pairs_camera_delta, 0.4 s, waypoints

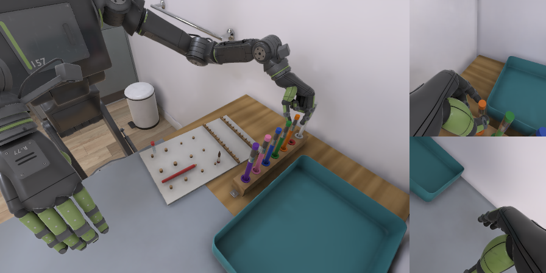R -202 111 337, -2 69 73, 70 53 -48, 96, tips 15 -12 123, 21 106 124, 4 106 125, -13 107 122, -28 104 102. L 270 -49 603, -7 98 17, -100 -7 3, 13, tips 15 -27 124, 16 -67 125, 7 -43 69, -10 -40 64, -22 -40 56. Base. Camera 570, 2 -69 -73

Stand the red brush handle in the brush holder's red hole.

R: position x=+0 y=+0 z=+0 rotation rx=+0.1 ry=+0.0 rz=+0.0 | L: position x=-4 y=-33 z=-25 rotation rx=+0.4 ry=+0.7 rz=+0.7 grip=+1 thumb thumb_x=+0 thumb_y=+0 thumb_z=+0 index index_x=+0 index_y=+0 index_z=+0 middle middle_x=+0 middle_y=+0 middle_z=+3 ring ring_x=+0 ring_y=+0 ring_z=+2 little little_x=+0 little_y=+0 little_z=+3 | base forward=+0 left=+0 turn_left=+0.0
